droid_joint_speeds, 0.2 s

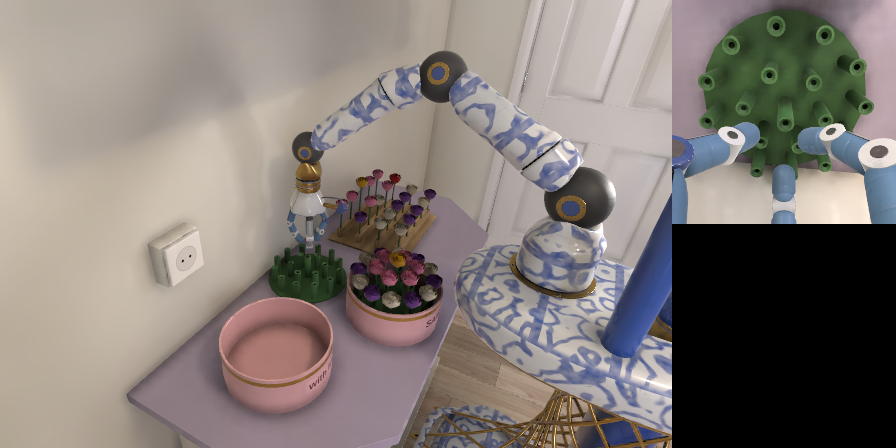R joints 9 55 23 79 -24 51 -48, 614 56 122, 0 1 -100, 36 93 1, 30, tips 0 -29 145, 18 10 145, -18 10 144. Torso joints 584. Base. Camera 96 815 725, 43 -74 -52, -86 -51 3

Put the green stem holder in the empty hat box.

[0.00, 0.00, 0.00, 0.01, 0.00, 0.00, 0.00, 0.81, 0.000, 0.014, -0.004, -0.009, -0.003, -0.003, 0.018, -0.011, -0.008, 0.000, 0.000, 0.000, 0.00]
